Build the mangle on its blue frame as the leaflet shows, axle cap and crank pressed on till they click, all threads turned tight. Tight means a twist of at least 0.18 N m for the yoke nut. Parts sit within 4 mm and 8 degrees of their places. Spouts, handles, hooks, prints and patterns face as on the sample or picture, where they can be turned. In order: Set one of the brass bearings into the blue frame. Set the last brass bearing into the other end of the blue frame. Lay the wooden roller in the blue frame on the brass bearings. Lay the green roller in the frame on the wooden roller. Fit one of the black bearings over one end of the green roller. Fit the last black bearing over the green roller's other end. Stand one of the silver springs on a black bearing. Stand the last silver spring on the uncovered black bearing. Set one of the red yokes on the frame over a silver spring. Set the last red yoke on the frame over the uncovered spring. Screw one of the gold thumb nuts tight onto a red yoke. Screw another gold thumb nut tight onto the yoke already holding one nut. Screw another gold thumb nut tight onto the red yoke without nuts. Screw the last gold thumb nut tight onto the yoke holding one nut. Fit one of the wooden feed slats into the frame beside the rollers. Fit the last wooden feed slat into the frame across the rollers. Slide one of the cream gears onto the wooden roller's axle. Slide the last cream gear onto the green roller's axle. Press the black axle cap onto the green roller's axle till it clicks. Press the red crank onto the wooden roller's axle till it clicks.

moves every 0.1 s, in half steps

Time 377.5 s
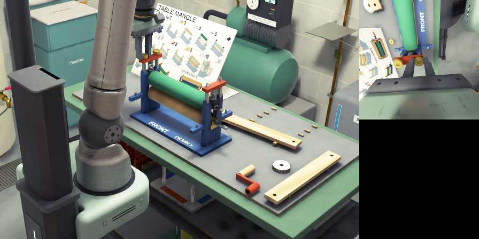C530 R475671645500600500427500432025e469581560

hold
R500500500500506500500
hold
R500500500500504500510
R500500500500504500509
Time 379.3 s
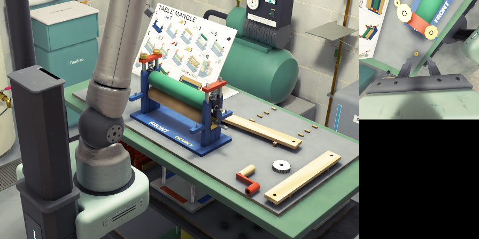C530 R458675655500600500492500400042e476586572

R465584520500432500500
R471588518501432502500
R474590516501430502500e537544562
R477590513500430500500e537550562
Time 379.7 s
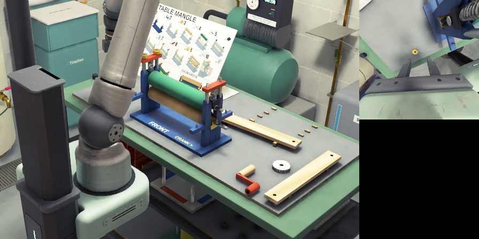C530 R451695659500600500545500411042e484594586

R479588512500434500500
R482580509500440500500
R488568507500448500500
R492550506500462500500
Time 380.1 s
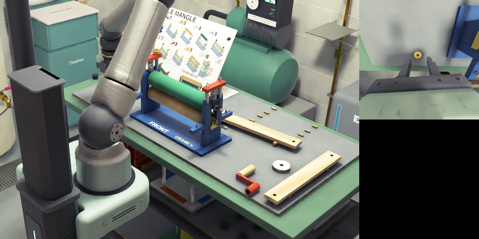C530 R447713661500600499581500441042e488605598

R495530504501478502500
R498514501501490502500
hold
hold
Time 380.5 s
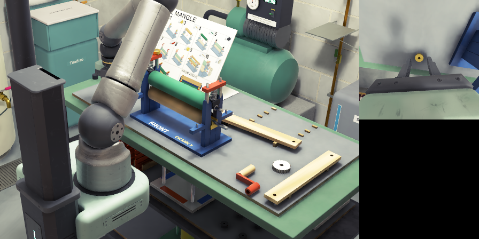C530 R446717662499600500587501450042e490608601

hold
hold
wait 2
R500514500
R500528500
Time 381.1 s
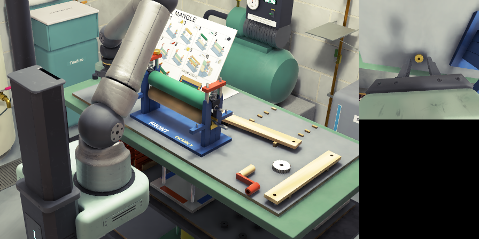C530 R446719662499600500586501450042e489608601

R500530500e504516515
R500522500e504514512
R500512500e501508507
Re498502501
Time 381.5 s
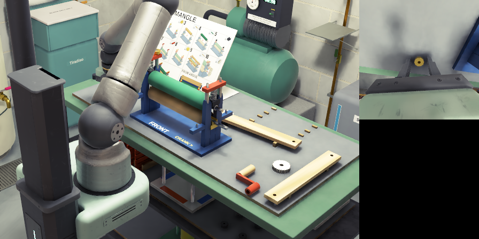C530 R446723662499600500586500450042e490611603

hold
R500500500
R500500500502500499460
R500500500502500499460
R500500500500500500470
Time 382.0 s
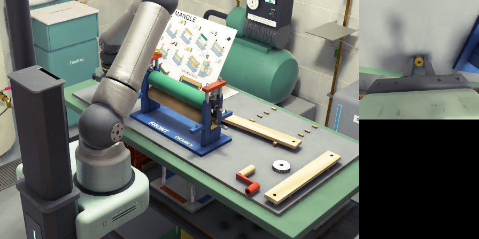C530 R446723662500600500586500450025e489610603

R500500500
hold
hold
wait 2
R497478497500494500500
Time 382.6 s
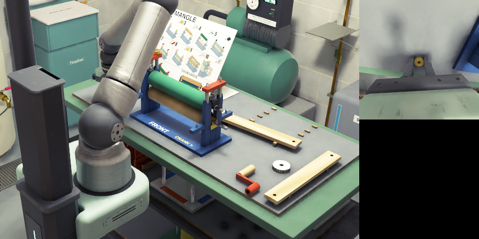C530 R446723662500600500587500450025e489610603

R494454489500488500500
R487430472499470498500e507466458
R484412454499452498500e512458442
R494404441500442500500e517452425
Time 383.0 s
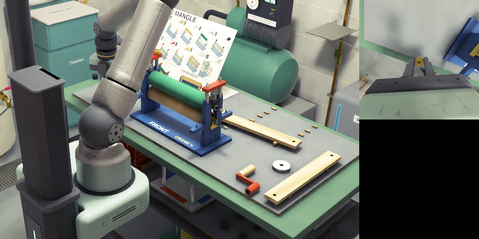C530 R444706654500600501597500476025e491603594

R506406434498440501500e521454414
R526412430497440500500e527460406
R542418428497440500500e538470400
R558428428498440501500e551484398
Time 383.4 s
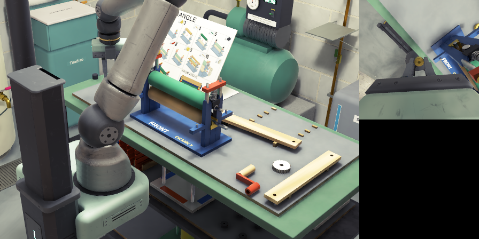C530 R450687639500600500598500522025e497594573

R569438429498440501500e565504399
R579446432499438498500e579526403
R586452434499438498500e586544408
R592458436500440500500e588558412
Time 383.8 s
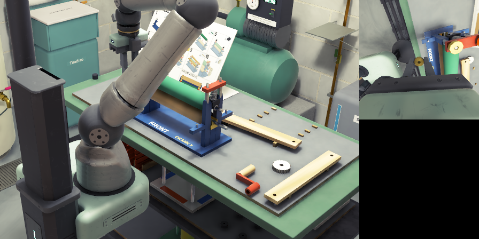C530 R468675624500600500577500564025e513598551

R596464438498440501500
R601470440498440501500
R602476442499440498500
R603480443499440498500
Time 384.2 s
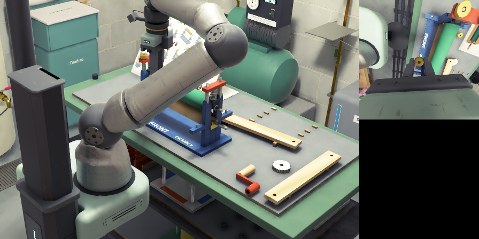C530 R490668611500600500540500592025e530614533

R606482446500438500500
R608486449500440500500e517550422
R606490451499442498500e482508414
R593494456499448498500e471492426
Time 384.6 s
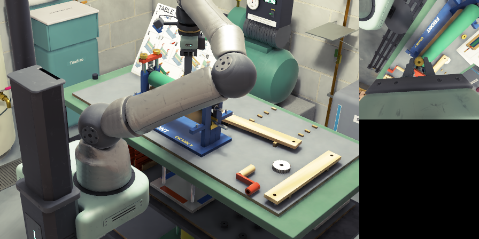C530 R512665600500600500496500600025e534625516

R581496463500456500500e475494443
R560498475500468500500e477490462
R536498484500480500500e480486478
R518500493499490498500e488490489
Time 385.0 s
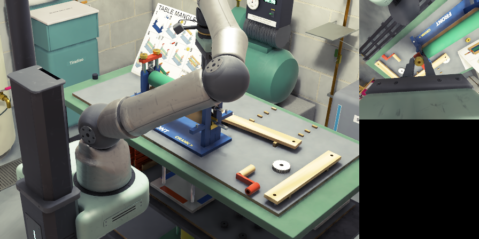C530 R524665595499600500475500597025e529623507

Re496496495
hold
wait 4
R500502500
R500506500
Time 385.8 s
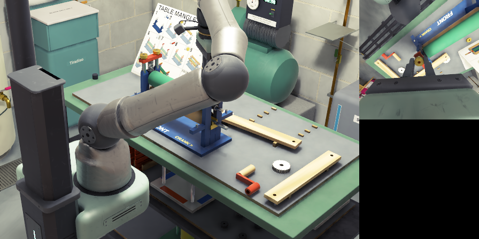C530 R524665595500600499475500597025e528622506

R500510500
R500510500
R500510500503500500500
R500512500
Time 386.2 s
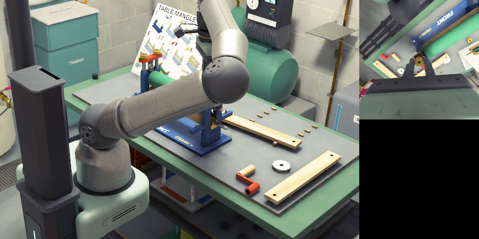C530 R524668595500600501475499597025e529623506

R500512500500500500500
R500510500
R500508500
hold
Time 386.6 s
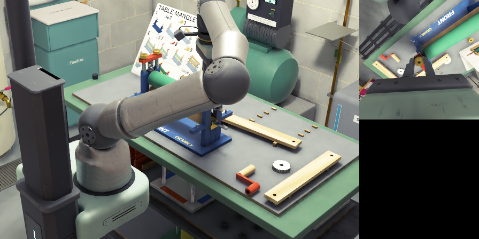C530 R524669595500600500475500597025e529624506

R500500500
hold
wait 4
R500500500500542500500
R499500498500586500500
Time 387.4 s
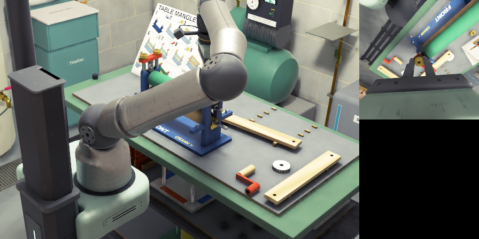C530 R524669595500600500487500599025e527621505

R499500498500602500500
R499500498500602500500
R499500498500602500500
R499500498500604500500
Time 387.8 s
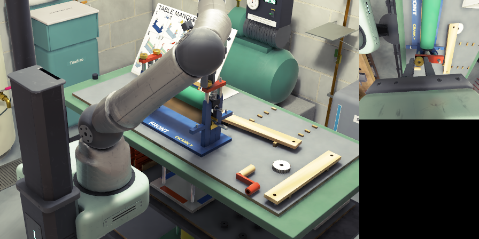C530 R524669595500600500568500573025e514607505

R499500498500604500500e439444513
R499500498500602500500
R499500498500602500500
R499500498500602500500
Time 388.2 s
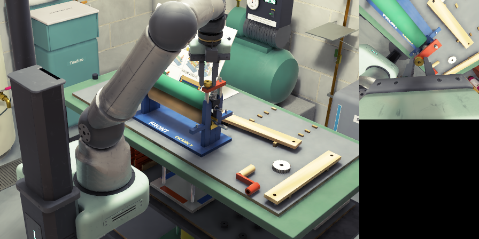C530 R524669595500600500600500503025e500595509

R499500498500602500500
R499500498500602500500
R499500498500604500500
R499500498500602500500
